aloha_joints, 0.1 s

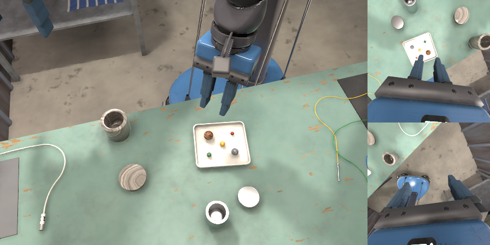R joints 1 29 82 0 -111 163, 597 -224 214, 1 0 -100, 28 -96 0, 94. L joints -14 3 99 -6 -84 -162, 512 130 114, 32 2 -95, 7 -100 0, 28. Torso joints 844. Camera 804 256 596, -41 -28 -87, -52 85 -3
[-0.247, 0.044, 1.731, -0.099, -1.464, -2.828, 0.30, 0.017, 0.501, 1.439, 0.001, -1.933, 2.838, 1.00, 0.844]

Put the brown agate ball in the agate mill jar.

[-0.246, 0.047, 1.743, -0.099, -1.480, -2.829, 0.30, 0.017, 0.504, 1.446, 0.001, -1.945, 2.838, 1.00, 0.821]
